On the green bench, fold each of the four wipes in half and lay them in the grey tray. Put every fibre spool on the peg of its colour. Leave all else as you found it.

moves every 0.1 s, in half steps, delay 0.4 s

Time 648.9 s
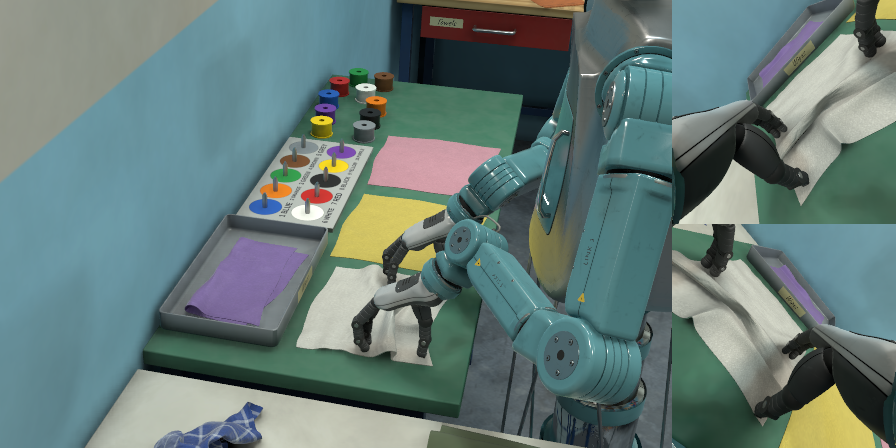C529 R543723600500600504401499517088t517495624i521597625m504598625e610683654 L530723555498600497598502478073t516496625i521408626m504408626e580673481

R508506502499496497500t500504502 L508506497t498495502m500495500
R508506502501496498500t500502501i500503499m501502501 L508506497i500493498m500493500
R506506501501494498500 L506506496t498494502i500494498
R505506503t500498499i500503498m501501501 L506506496t499499501i500495499m501493500
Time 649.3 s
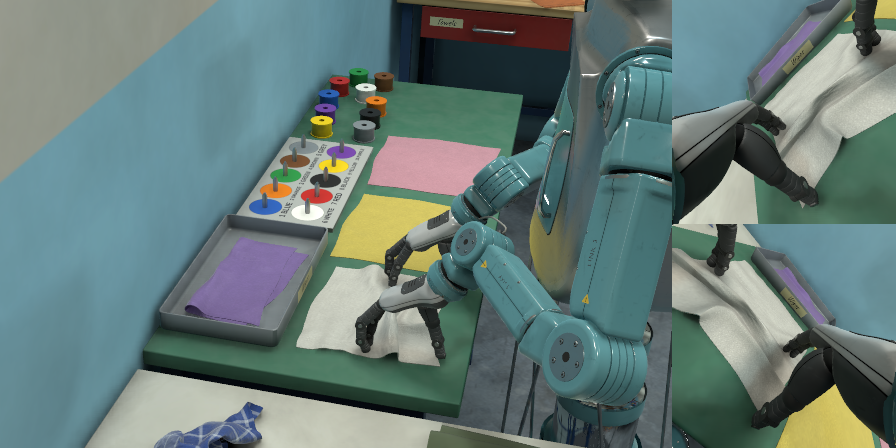C529 R544724601499600505401498514096t516487622i521601625m504602625e611683656 L531723555497600497598502478096t517515622i521403626m504402625e582673481

R508506502499496497500 L505506498i500499500m501493500
R506508501499496497500i500504498 L505506498
Rt500498499i500505498 Lt500501500i500502501
hold
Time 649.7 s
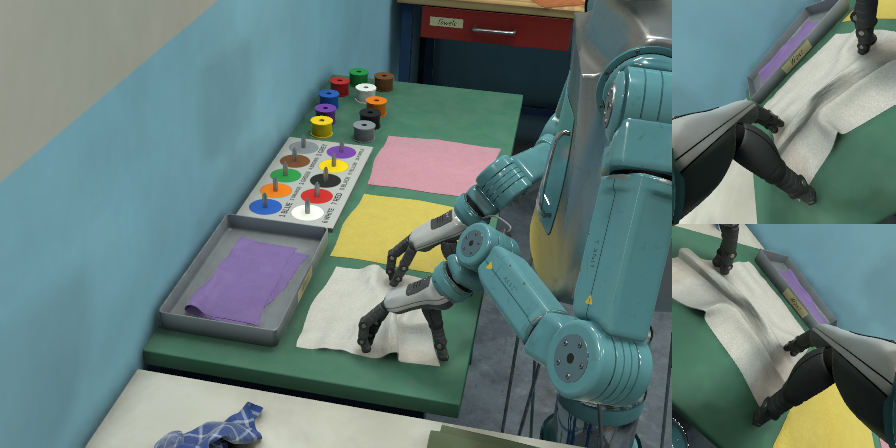C529 R546724601499600505401498511096t515490624i521604625m504606625e612682657 L533724554497600497598503478096t516512623i521395624m504396625e583673480

Rm501498501
Ri500505498m501497501
Ri500504499
R502506501i500501500m501496501 Lm501497499
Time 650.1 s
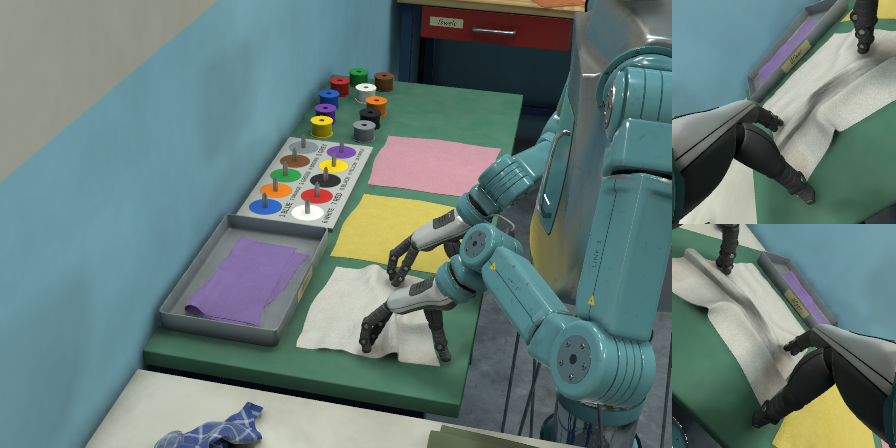C529 R546724601498600504400498509096t516488623i521604625m504609625e612682658 L534724554496600497598503478096t515511623i521394624m504392625e583673480

Lm501498499
Rt500501500i500498501m502495501
Rt500502500 Lt500501500
Rt500501501m501494501 Lm500499500
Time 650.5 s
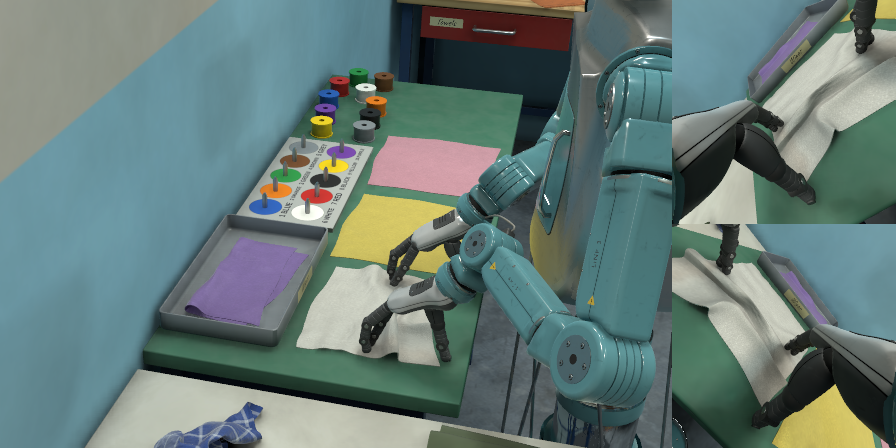C529 R546724601498600504400498509096t515487622i521608623m504609625e612682658 L534724554497600497598503478096t515512623i521394624m504392625e583673480

R503506499t500500501m501494501
hold
Rm501494501 Lt501501500m501500501
R503504499m501493501 L501504498500500500500
R503498499498498499500 L498498499502500501500
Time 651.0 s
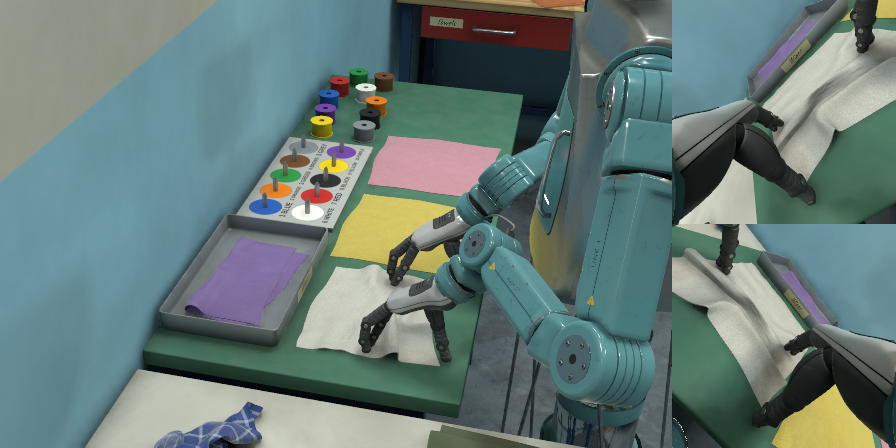C529 R546724601498600504400498509096t515488623i521606624m504608625e612682658 L534724554497600497598502478096t515512623i521394624m504392625e583673480

R499490497497498501500t499499500 L498490499502502501500
R495482497498498504500 L494482499504502502500
R486478496497500505500m499502500 L489478499505500504500t500499500m499501500
R481484493497500507500m499504500 L486482502506500507500
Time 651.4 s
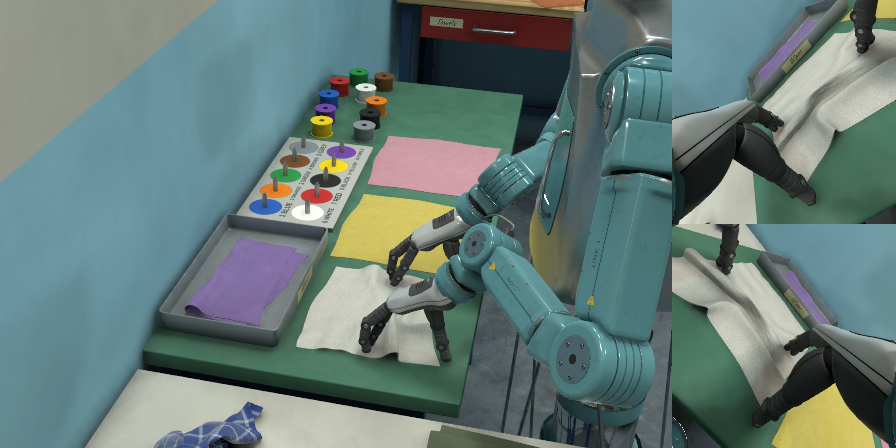C529 R546724601498600504400498509096t516488623i521606624m504608625e612682658 L534724554496600497598503478096t515513623i521394624m504393625e583673480

R475488493498500510500m499504499 L484488501506500507500
R477494493498500508500t501500500 L482494500504500506500m500501500
R481498493499500506500 L485498499502500505500
R488506497m500501500 L491506500
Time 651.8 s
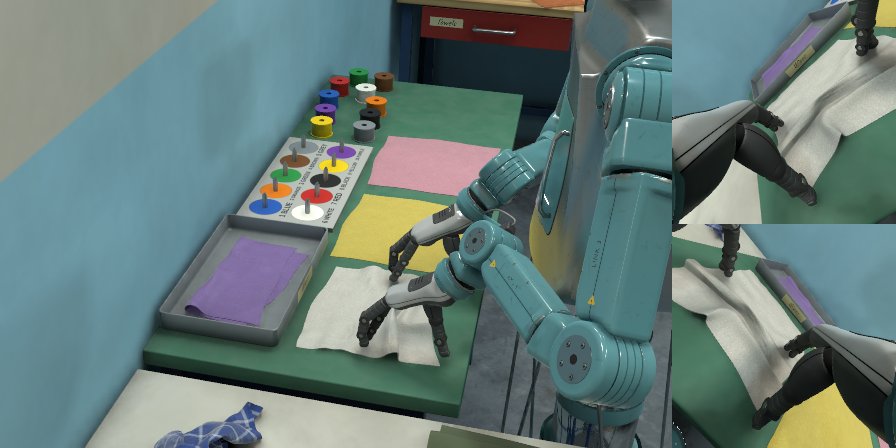C529 R545721601496600503400496508096t515487623i521606624m505602626e612682659 L533721554495600499597505478096t516513623i521394624m505392625e583672479

R496510498499500502500 L498510499501500503500
R500508500 L500508500
hold
hold
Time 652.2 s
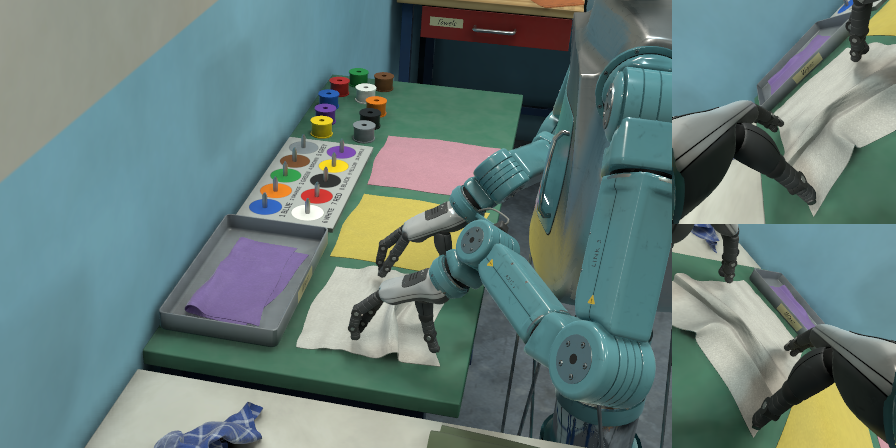C529 R540719599490600501401490508096t515487623i521606624m504606625e610682657 L529719554490599502597510478096t516512623i521394624m504393625e583672478

hold
R500504500 L500504500
R500510500 L500510500
R500512500 L500512500
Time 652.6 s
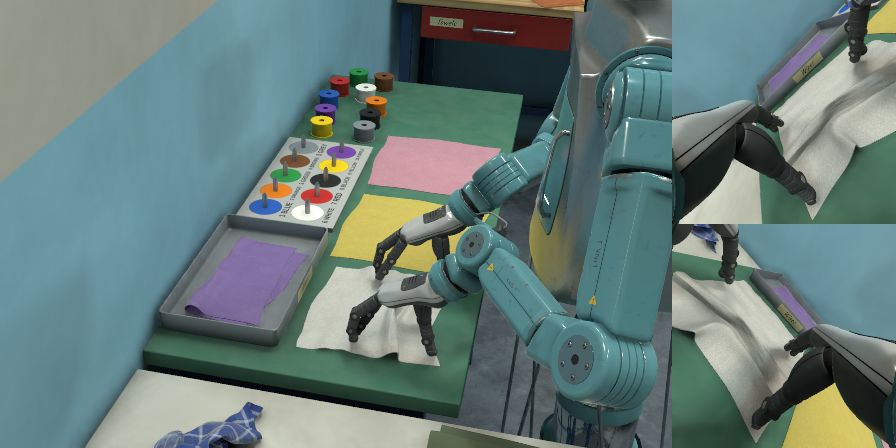C529 R540720599489599501401489508096t516487623i521606624m504607625e610682657 L529720554489599503597512478096t516512623i521394624m504393625e583672478

R500512500 L500510500
R498508499 L500508500
R500506500t500501500 L500506500
L500506500
hold
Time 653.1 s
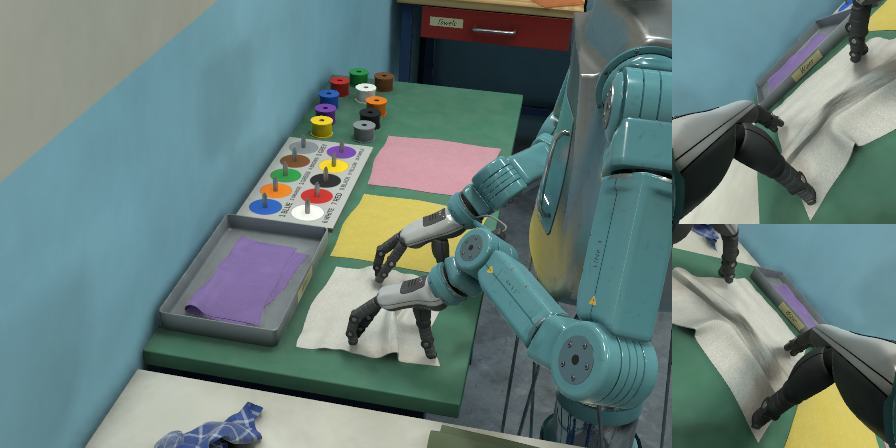C529 R540722599490599501401490508096t516487623i521606624m504607625e611682657 L529722554489599503597512478096t516512623i521394624m504393625e583672478

Lt500499500
hold
Rt501501501
R506504501 L505504498
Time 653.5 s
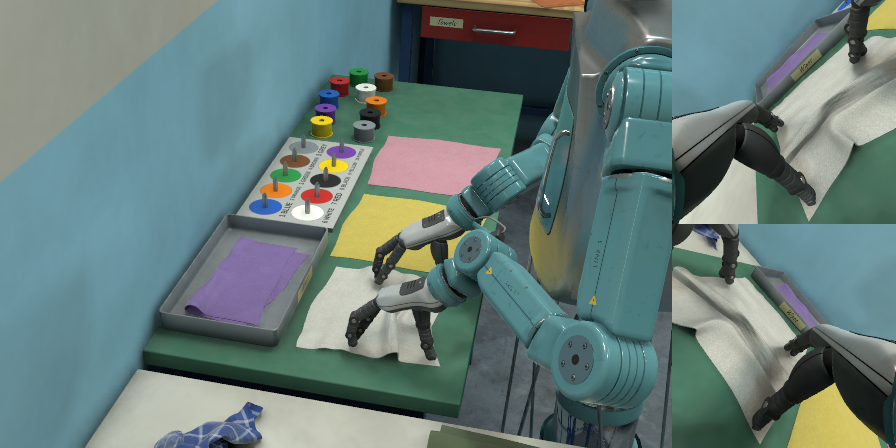C529 R539722599490599501401490508096t515487622i521606624m504607625e611682657 L528722554489599503597511478096t515513622i521394624m504393625e583672478

R514504502t501502500 L511504496t500499500
R520504505 L516504494t500501499
R522506506 L518506495t500505498
R522506504t499497499 L518506495t500507497
R523506502t498493499 L519506493
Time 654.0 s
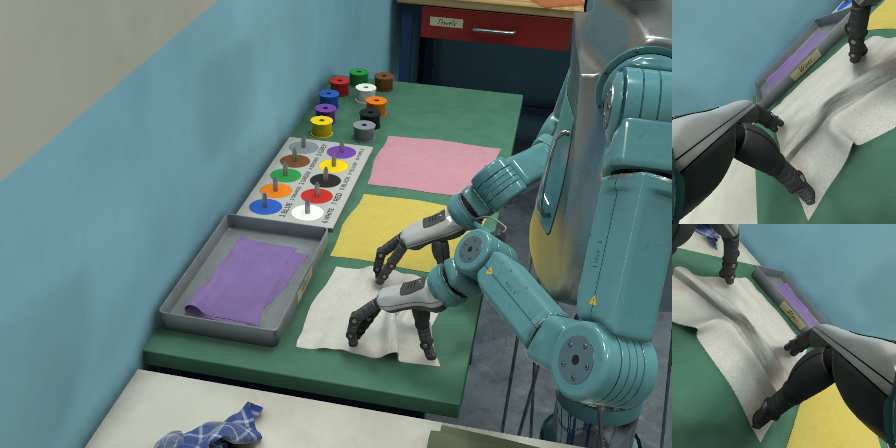C529 R540722599490600501401490508096t515489623i521606624m504607625e611682657 L529722554489599503597511478096t515511623i521394624m504393625e583672478

R524506505t497491498 L519506493
R524506505t498491497 L518506495
R522506504t498492497 L518504495
R522506504 L518506495
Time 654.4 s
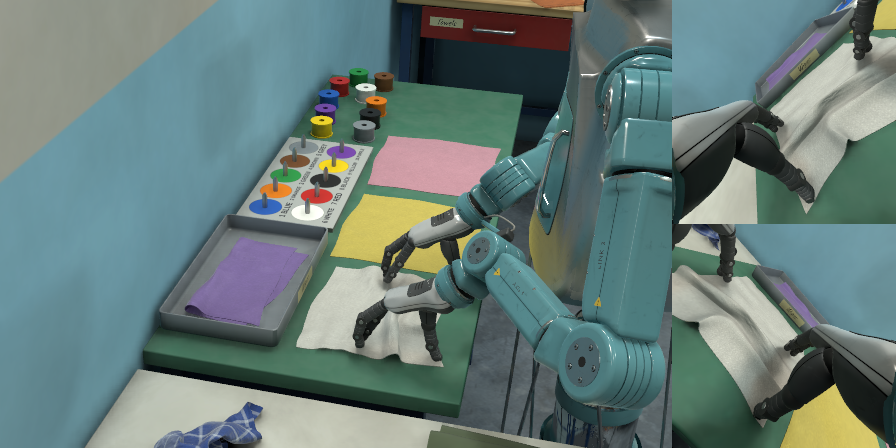C529 R544722599490599500401490508096t517495624i521606624m504607625e614682658 L532722553489599503597511478096t515511622i521394624m504393625e585672477

R518506504t498493498 L513506495
Rt498495498
Rt499497499
Rt499499499
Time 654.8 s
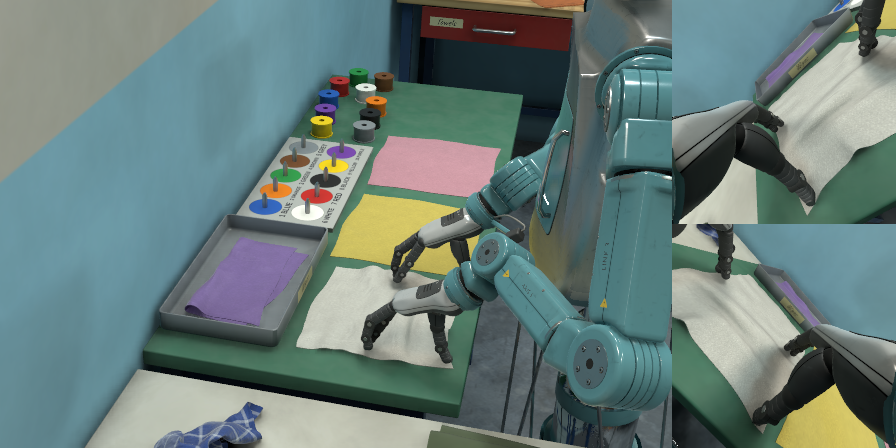C529 R548722600490599501401490508096t516489623i521606624m504607625e617682660 L535723552489599503597511478096t515513622i521394624m504393625e587671476

Rt499500500
Rt499501501
Rt500503501
Rt500503501
R502504501t500504501m500499500 Lt500503499
R500502500 L503502499
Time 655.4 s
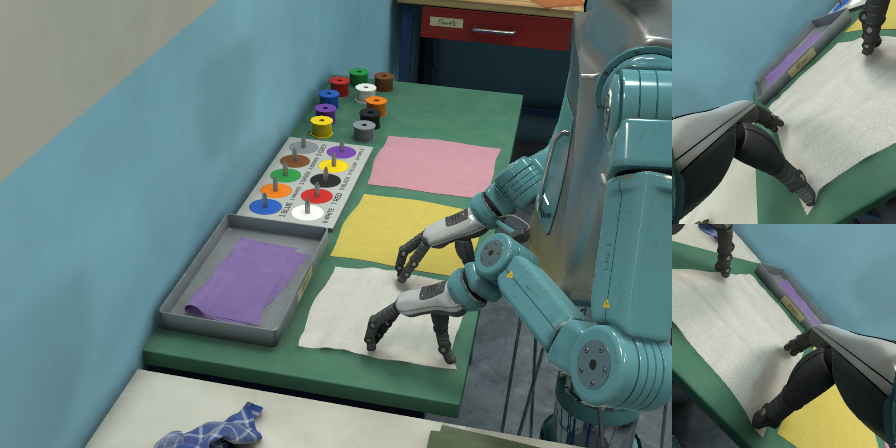C529 R549722600490599501401490508096t515487622i521606624m504607625e618682660 L536723552489599503597511478096t515513622i521394624m504393625e588671476

R500498500t500505501i500499500 L503498499t500502499i500501500m500501500
R497492501m500499500 L500492500
R495488502t500506502i500498501m500497500 L497488501t500498501i500501500m500502500
R493484501t500501501 L493484501t500497503i500501501m500503500
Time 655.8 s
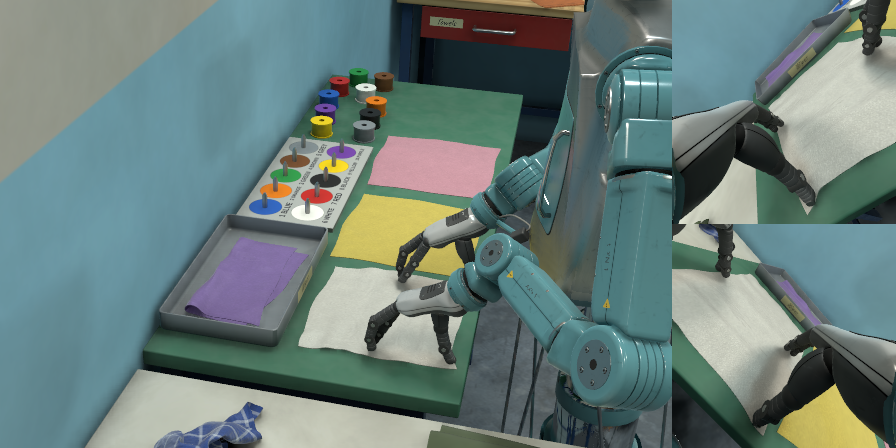C529 R550722600490600501401490508096t515489623i521606624m504606625e618682660 L536723552489599503597511478096t515513622i521394624m504393625e588671476

R492484503500502500500t500501500i500495501 L490484502498502499500t500495503i500504501m500502500
R489488504501504498500t500501500i500497501 L489488506m500500501
R486492502502506496500t500506501i500496501m500498500 L486492507499502497500t500495501i500506501m500501500
R483494503502506496500t500502500i500496500m500495500 L484494506497502496500t500498500i500502500
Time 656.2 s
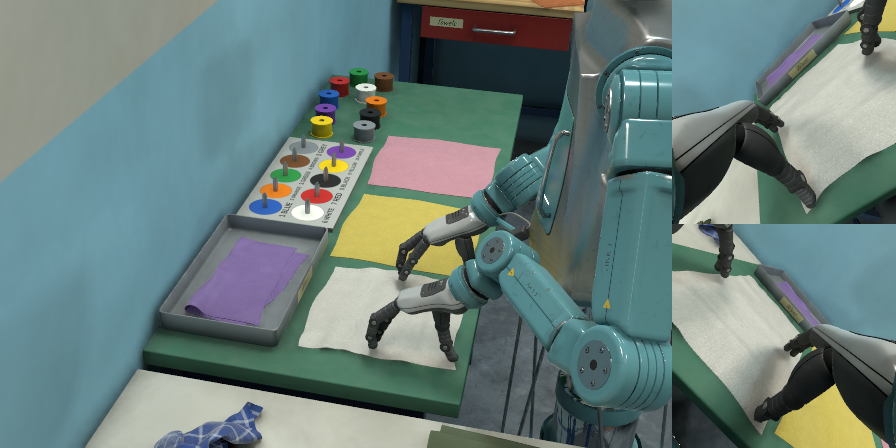C529 R549721601490599501401490508096t515494624i521604624m504605625e618682660 L536721552489599503597511478096t515514621i521396624m504395625e588671475

R483496503502506496500t500503499m500494500 L483496508497502496500t500495500i500504500m500506500
R483498503501508498500t500501499i500498499m500494500 L485498508497502496500t500495500i500504500m500510500
R483498503501508498500t500503499i500497499m500495500 L483496508t500495500i500504500m500506500
R482498505502508496500t500505500i500496500m500495500 L483496508497502496500t500495500i500504500m500504500
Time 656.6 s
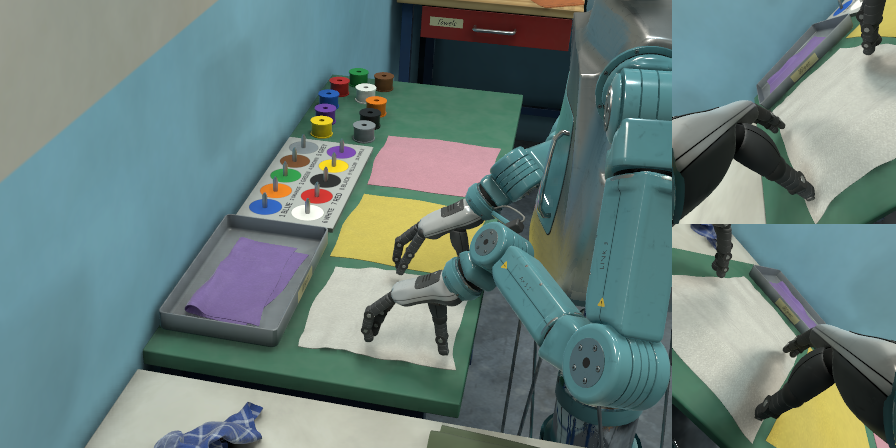C529 R547718601491600502401491510090t515496625i521600626m504603625e616682659 L533718553490599502597510477094t515508624i521401626m504396626e586671476

R482496505500506496500t500506500i500495500m500495500 L483496508t500494500i500504500m500505500
R482496505500506496500t500506500i500495500m500495500 L485498508497502496500i500504500
R485496504502508496500t500505500i501494500m500495500 L483498508497502496500t500494500i500505500m500506500
R483498503502508496500t500505500i501495500m500495500 L484498506497502496500m500505500
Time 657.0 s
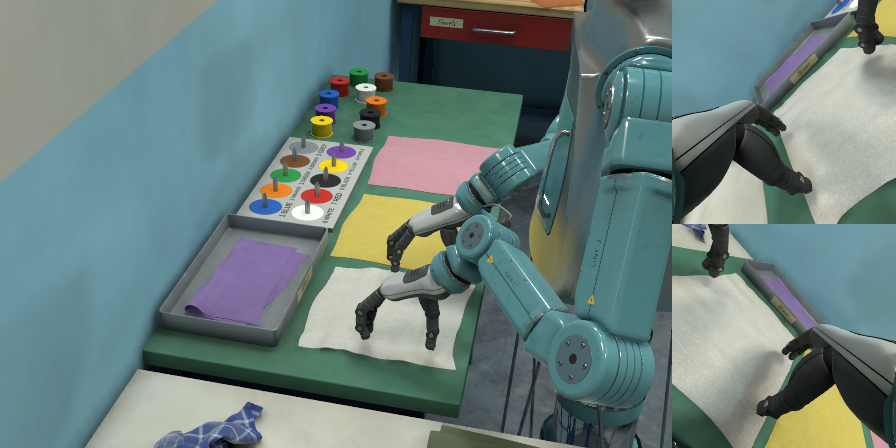C529 R543718602493600503402493516080t515500624i521595625m504595625e614683656 L530718555492600500597507475081t516502624i521406626m504405626e582672479

R482498505502508496500t500505500i500495500m500495500e481498493 L484496506t500494500i500505500m500506500
R485498504501506498500t500505500i500495500m500495500 L486496507499502497500m500505500
R488498503501506498500t500505500i500495500m500495500 L488498507497502496500t500496500i500504500m500505500
R490498502t500504500i500495500m500495500 L491500505t500496500i500504500m500505500
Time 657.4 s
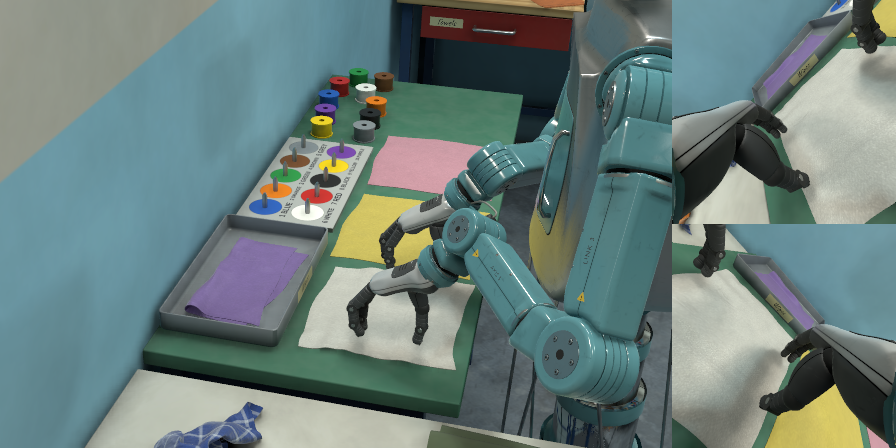C529 R540717603497600504402496521067t515507624i521588625m504589625e610683653 L527717556495600498596504473070t516495624i521411626m504410626e579673481

R493498501501502498500t499500500i500499500m500500501 L494500504t500496500i500504500m500505500
Rt500505500i500497500m500499500 Lt500496500i501504500
R497500501t500501500i500498500m500498500 Lt500497500i500502500
Rt500503500i500497500 Lt499500500i500502500
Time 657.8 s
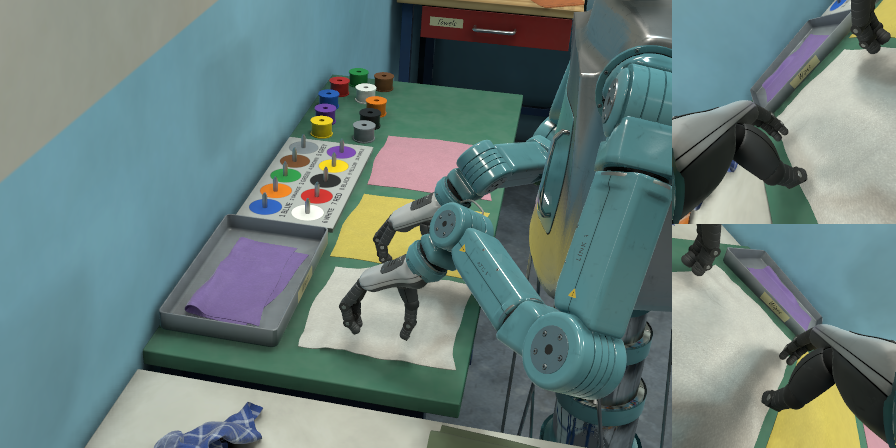C529 R537716604499600505403498526055t515512624i521582625m504583625e607683651 L524716557497600497596502472058t516490624i521416626m504417626e576673484

R500500500t500499500i500499500m500498500 Lt500499500
Ri500501500
R500506500t500499500i500501500 L498506499501500498500
R499514502 L498514499
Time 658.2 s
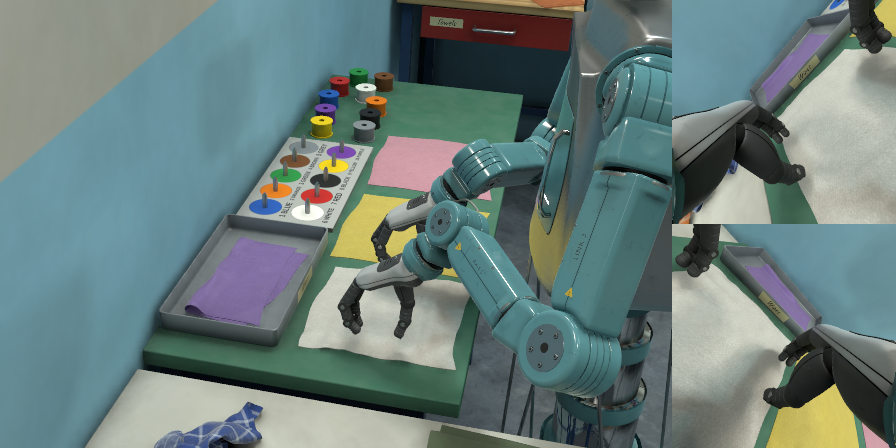C529 R536716604500600505404498526048t515516624i521578625m504580625e606683651 L523716558497600496596502472049t516485624i521421626m504422626e575673484

R497518501498502499500 L498516499
R498518499 L499516502500498500500
R498516499 L499516502
R497516501499500502500 L498518499e496500500
R499510502 L498512499
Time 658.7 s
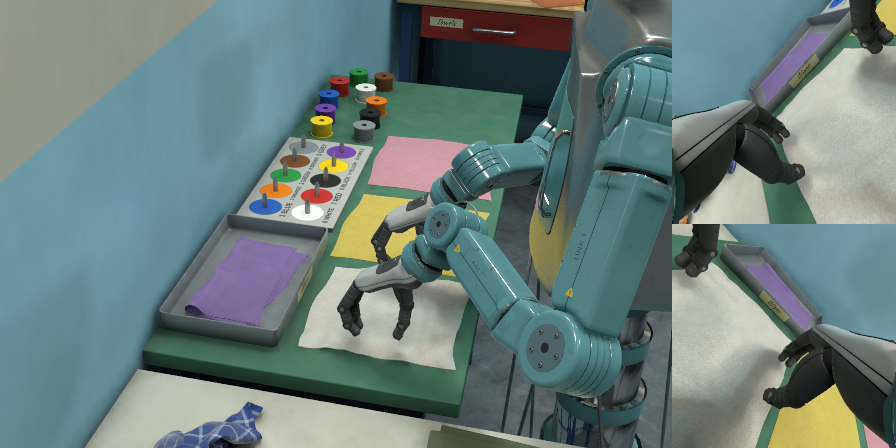C529 R536718604500600505404498527048t515515624i521578625m504579625e606683651 L522718558498600496596501472048t515485624i521422626m504422626e575673484

hold
hold
R500502500
R500508500 L500506500
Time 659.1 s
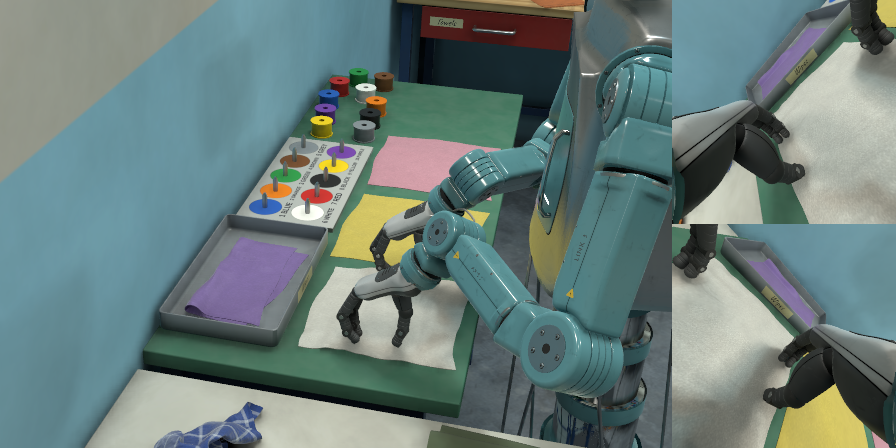C529 R535721604500600504404499527048t515515624i521578625m504578625e607683651 L522721558498600496596501473048t515484624i521422626m504422626e575674485

R500514500 L500514500
R500516500 L500518500
R502516501 L500516500
L501516498
R502512501 L501514498
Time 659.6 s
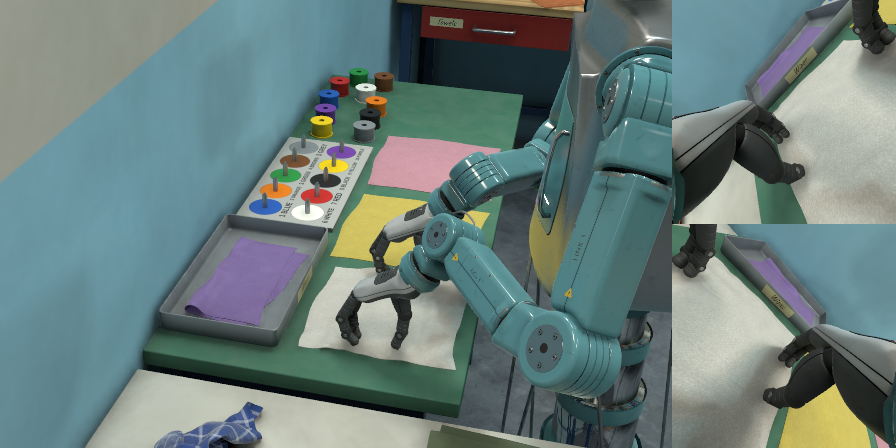C529 R535722604499600504404498527048t515515624i521578625m504578625e607683651 L522722558498600496596501473048t515484624i521422626m504422626e575674485

R502510501 L501510498
R502508501t502500501 Li501499500m500499500
L501508498
hold
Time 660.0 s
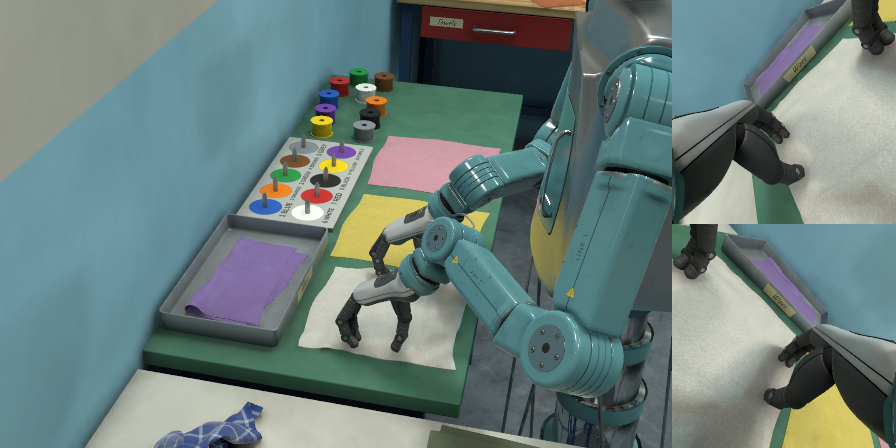C529 R535723604499600503404499527048t514515624i521578625m504579625e607683651 L522723558498600497596501473048t515485624i521422626m504422625e575674485

hold
Rt502500500
R502510501501500498500t501503500i500497500m500497500 L501510498t500497500i500503500m500503500
Rt501505500i500495500m500495500 Lt500495500i500505500m500505500
Ri500495500 Lm500505500
Ri500495500m500495500 Li500505500m500505500
Rt501500500i500495500m500495500 Lt501500500i500506500m500505500
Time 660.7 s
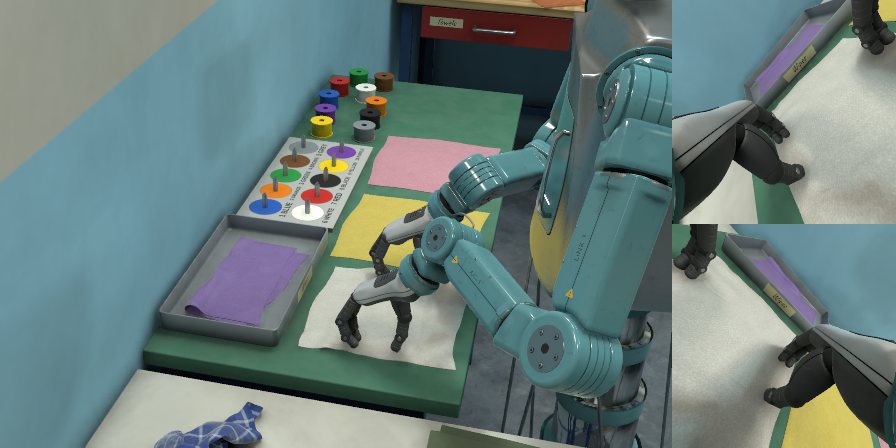C529 R535723604500600503404499527048t514516624i521578625m504579625e607684651 L522723558498600497596501473048t515485624i521422625m504422625e575674485

Ri500494500m500495500 Li500506500m500505500
Ri500494500m500494500 L501510498499500497500i500507500m500506500
R502510501i500493500m500494500 Lt500499500i500502500m500506500
Ri500495500m500494500 Li500501499m500506500
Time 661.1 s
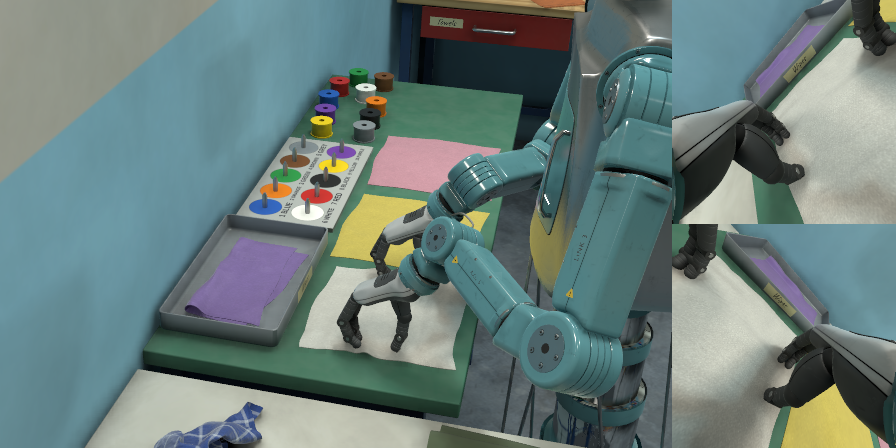C529 R535723604501600503404500527044t514516625i521575626m504575625e607684650 L522723558498600497596501473044t515485624i521424626m504427625e575674485

Ri500497499m500494500 Lm500506500
Rm500494500 Lm500506500
Rm500494500 Lt500495500i500503500m500502499
Rm500496500 Lt501488499i500507499m500504498
